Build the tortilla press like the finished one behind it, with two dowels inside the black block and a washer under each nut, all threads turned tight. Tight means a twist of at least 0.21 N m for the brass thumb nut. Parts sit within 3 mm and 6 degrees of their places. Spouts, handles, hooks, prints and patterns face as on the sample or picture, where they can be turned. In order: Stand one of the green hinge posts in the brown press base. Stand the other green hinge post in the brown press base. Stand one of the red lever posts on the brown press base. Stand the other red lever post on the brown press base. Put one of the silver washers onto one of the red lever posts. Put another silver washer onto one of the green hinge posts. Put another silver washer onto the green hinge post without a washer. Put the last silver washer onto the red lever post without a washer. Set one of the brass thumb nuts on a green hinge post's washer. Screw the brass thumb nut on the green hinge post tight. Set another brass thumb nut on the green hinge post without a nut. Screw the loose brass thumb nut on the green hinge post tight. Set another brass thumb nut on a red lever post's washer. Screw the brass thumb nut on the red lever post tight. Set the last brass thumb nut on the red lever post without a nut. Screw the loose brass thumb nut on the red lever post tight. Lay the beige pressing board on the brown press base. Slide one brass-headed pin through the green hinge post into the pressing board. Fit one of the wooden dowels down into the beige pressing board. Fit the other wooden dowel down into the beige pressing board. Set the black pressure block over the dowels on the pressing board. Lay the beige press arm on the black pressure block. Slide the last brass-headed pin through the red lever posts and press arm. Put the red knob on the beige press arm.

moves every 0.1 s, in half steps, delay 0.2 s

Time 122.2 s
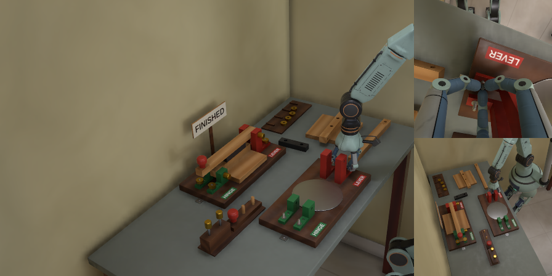C531 R601773628500600500422500437010t500487632i511506633m488506633e653642615

R500506500
hold
hold
Rt500502499i496499497m504498497
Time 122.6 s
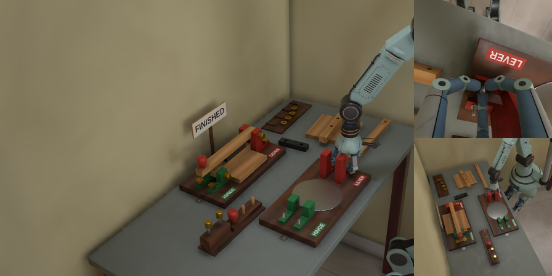C531 R601774628500600500422500437010t500487632i511506633m488506633e652643615

Rt500501500i499500499m501499499
Rt500499500i501501500m499501500
Rt500496500i503502500m497502500
hold
Rt500498500i504502500
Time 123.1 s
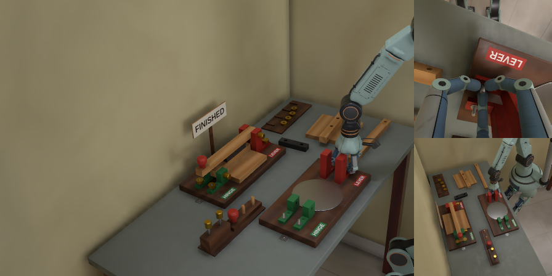C531 R601774628500600500422500437010t500486632i511506633m488506633e652643615

R500498500i502501500m499501500
R503482499i501501500
R507464497
R519448493
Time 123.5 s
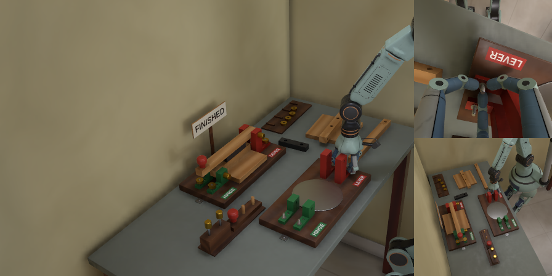C531 R601774628500600500422500437017t500483632i515508633m485508633e654642615

R530436490
R537432490
R540434490500500500500
R535442489
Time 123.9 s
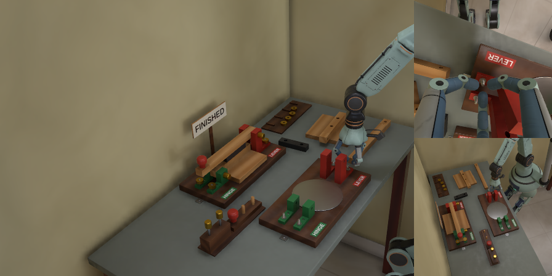C531 R606761626499600500422499437017t500483632i515508633m485508633e668637610

R527454491
R515476495
hold
R500500500
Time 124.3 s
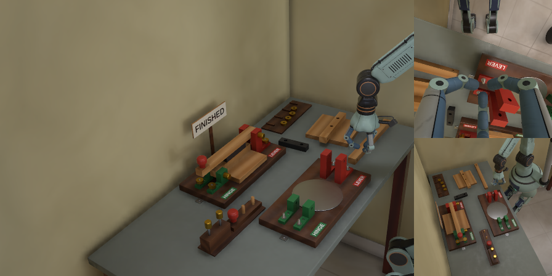C531 R613750624499600500422499437017t500483632i515508633m485508633e681635607

hold
B501500500
B510497500
B524493500
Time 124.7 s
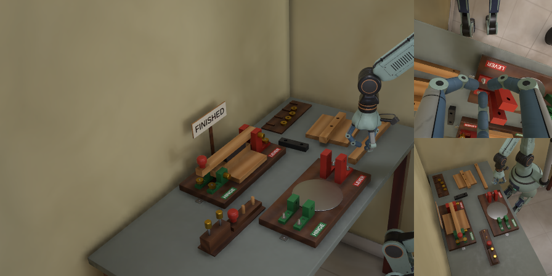C531 R614750624499600500422499437017t500483632i515508633m485508633e681635607

B537488500
B543486500
B540488500
B530491500
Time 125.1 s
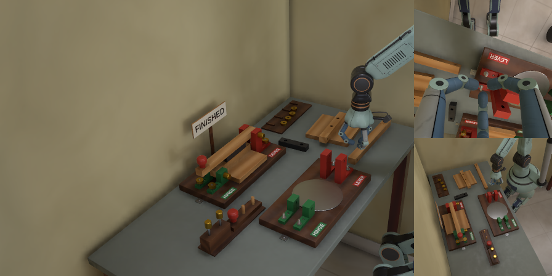C531 R604750632499600500422499437017t500483632i515508633m485508633e669635616

B515496500
hold
hold
hold
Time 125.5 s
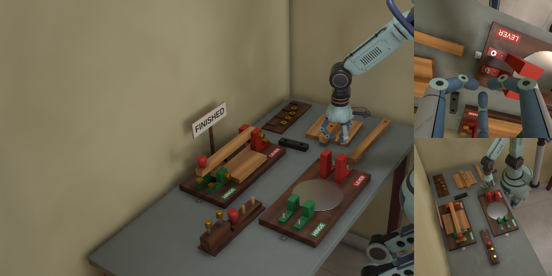C531 R594750639500600499422499437017t500483632i515508633m485508633e662635621

hold
hold
hold
R500490500
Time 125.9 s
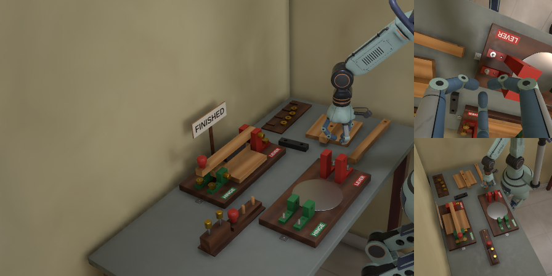C531 R595750639499600500422499437017t500483632i515508633m485508633e663635621

R500482500
R500486500
hold
R500500500
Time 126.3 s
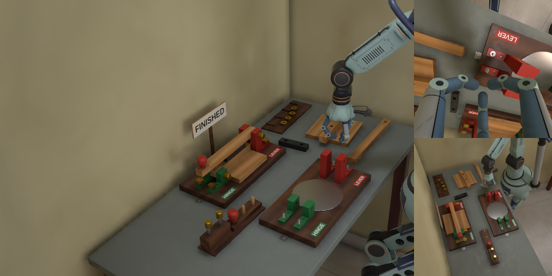C531 R595747639499600500422499437017t500483632i515508633m485508633e664635621

hold
Rt500499500
Rt500492506i507504506m493504506
Rt500475515i524514515m476514515
Rt500454516i540523516m460524516
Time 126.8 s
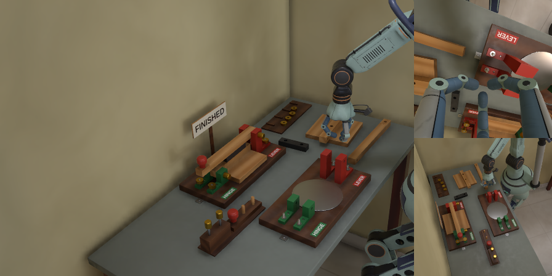C531 R595747639499600500422499437021t500481634i516509634m484509634e664635621

Rt500450508i547527507m453527507
Rt500461500i532519500m468518500
Rt500478496i519511496m481511496
Rt500491498
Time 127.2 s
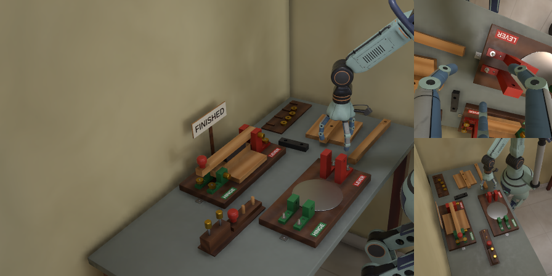C531 R595747639499600500422499437130t500427649i563537649m436536649e664635621

hold
hold
R494484513500502500500t500506500i495497500m505497500
R486474529500504500500t500513500i489494500m511494500
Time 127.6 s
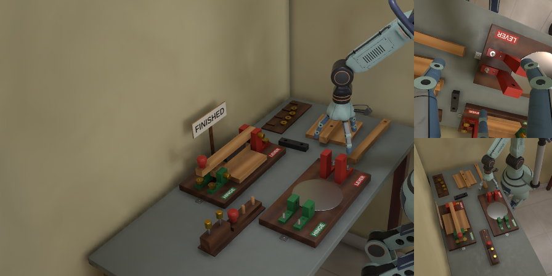C531 R595747639499600500422499437142t500418647i571541646m429541647e664635621

R477490554500510500500i490494500m510494500
R466514580500520500500t500509500i490494500m509495500
R456528595500528500500t500506500i490494500m510494500
R454530606502536501500t500505500i490494500m510494500
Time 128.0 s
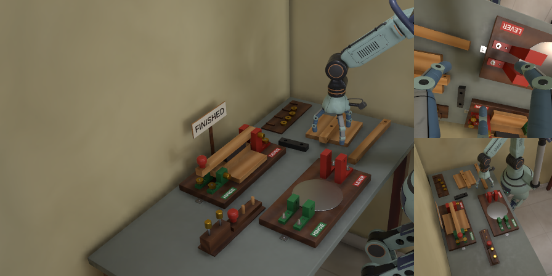C531 R590745650499600499417499444121t500431647i559534647m441534647e657636622

R455532609502544501500t500505500i490494500m509495500
R453532608503548499500t500507500i490494500m510494500
R452532609503550499500t500508500i490494500m510494500
R452532609502552501500t500508500i490494500m510494500
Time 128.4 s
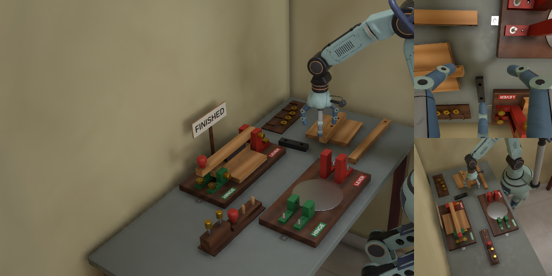C531 R580752674500600499404500472097t500439647i546527647m452528647e639642633

R452532609502552501500t500508500i490494500m510494500
R453530608502550501500t500509500i489494500m511494500
R453530608502548501500t500509500i489494500m511494500
R456530602502542501500t500511500i489494500m511494500
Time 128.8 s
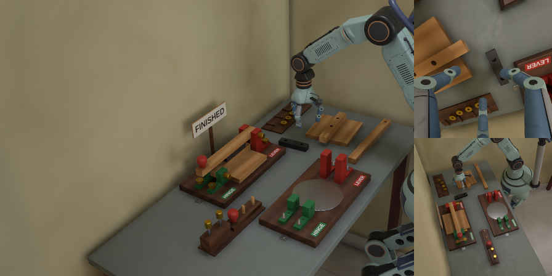C531 R569759697500600499401500511072t500449647i535520647m464520647e625652649

R458528592503534502500t500512500i495497500m510494500
R462526582503528502500t500513500i495497500m505497500
R468524569502520501500t500513500m504498500
R475524558502514501500t500503499i496498499m504498499
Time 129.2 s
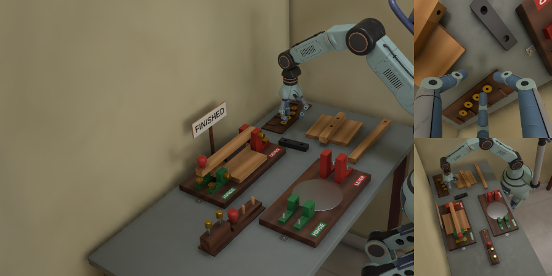C531 R560764718499600500407499537046t500464647i525515647m476514647e616667663

R484528537502508501500t500505498i491495497m508495497
R491532518t500503499i498499499m502499499
R496522507t500507498i496497498m504498498
R499510502t500506499i497498499m503498499
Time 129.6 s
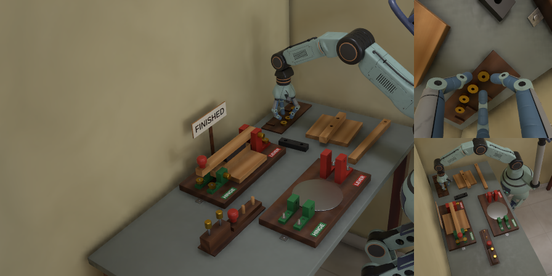C531 R556771727499600500410499543032t500471646i519511645m482511645e612676669

Rt500499501i502501501m498501501
Rt500499502i505503502m495503502
Ri505503502
hold
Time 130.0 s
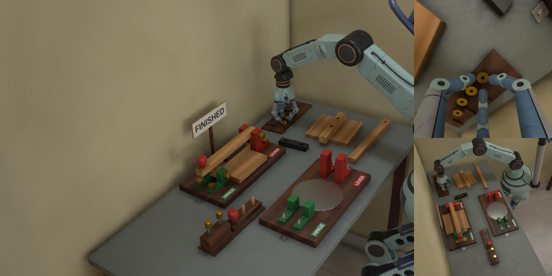C531 R556772727499600500410499543031t500474646i520511646m481511646e612677670

hold
R501510498500502500500
R499520497
R499522497
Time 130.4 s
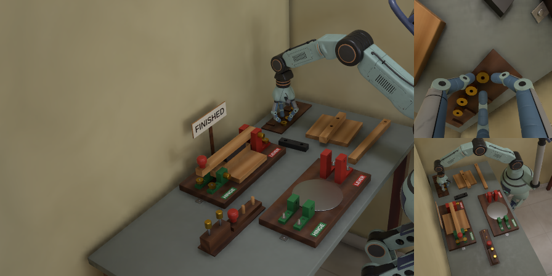C531 R556773727499600500410499544035t500474647i522513647m478513647e612677670

R500520500
R500518500
R500514500
hold
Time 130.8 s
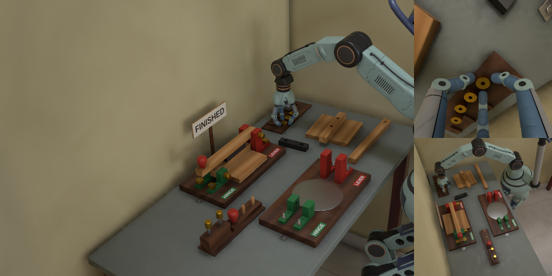C531 R556777727499600500410499544035t500474647i522513647m478513647e611678670

R500502500
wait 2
Rt500506500i496498500m504497500
hold
Rt500506500i496498500m504497500
Rt500506500i496497500m505498500
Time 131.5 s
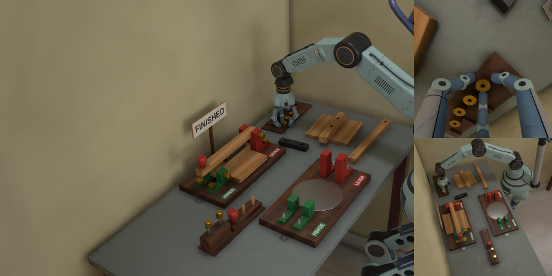C531 R556778727499600500410499544031t500477647i521512647m479512647e611679671

Rt500501500i496497500m501500500
Ri498499500
Rt500506497i494497497m507495497
Rt500511495i489494494m512492494
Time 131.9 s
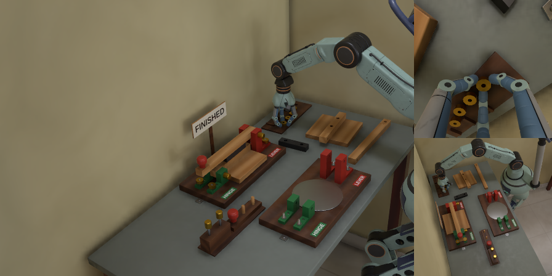C531 R556778727499600500410499544024t500481648i518510647m482511647e611679671

R499492497t500512495i489494494m513492494
R499474490t500510496
R496468469m512493494
R493472441498500499500i489493494
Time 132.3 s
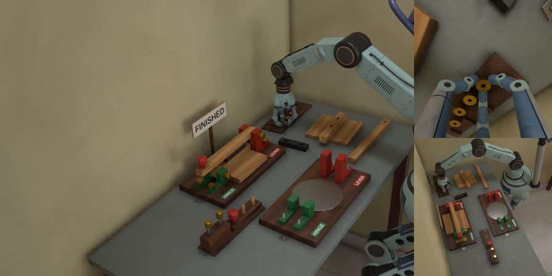C531 R556777726499600500410499544022t500483647i517510646m483510647e611677670

R488480414
R487484394t500510496i488493494m513492494
R485484386500502500500i489493495m512493494
R484484383t500511495i488492494m513492493
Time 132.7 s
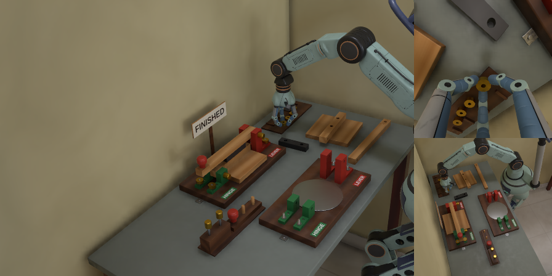C531 R554772711499600500410499544022t500482647i517510646m483510647e613667659

R485486379498502499500t500512494i486492492m515491492
R485486379498502499500t500511495i487493493m513492493
R485484382t500512494i485492492m515491492
R484484381498502499500t500513494i484490491m516490491
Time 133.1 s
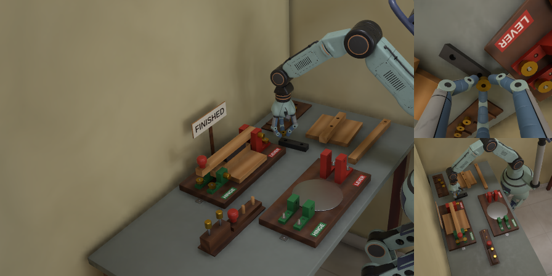C531 R551768685499600500411499545021t500483646i517510646m483510646e614659646

R485486382
R484486381500502500500
R484484381
R485484379497502501500
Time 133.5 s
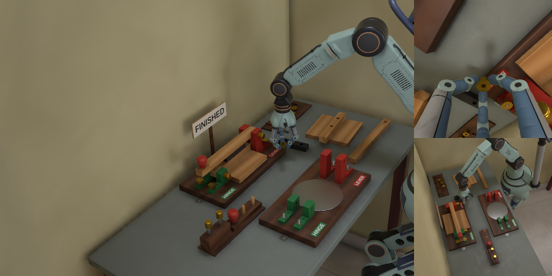C531 R548765658500600500411500546021t500483646i517510646m483510646e616654635

R485484379497502501500
R484486381498502499500
R484486381498502499500
R484486381
